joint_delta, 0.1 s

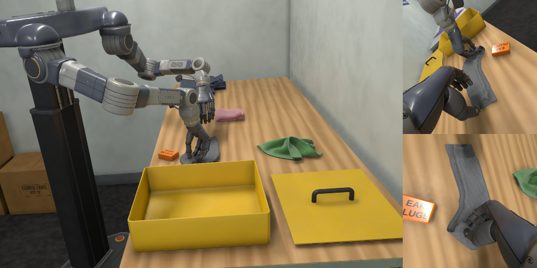R joints 6 73 -103 73 75 -61 13, 436 41 40, -23 -37 -90, 46 77 -43, 3, tips 15 40 123, 21 57 125, 4 58 124, -13 53 122, -28 55 110. L joints 89 55 -91 96 92 -73 -65, 397 280 99, 2 -7 -100, -38 92 -7, 49, tips 15 -15 124, 21 -79 125, 4 -79 125, -12 -80 122, -28 -82 110. Torso joints 625. Base. Camera 947 -1119 639, -34 86 -38, 94 34 -8

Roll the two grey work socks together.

R477498499469513490487497t501507498i500494498m500499500r500501500l500500500 L500499498500499501499499t500499500i500500500m500500500r500500500l500500500 T501 B500500500
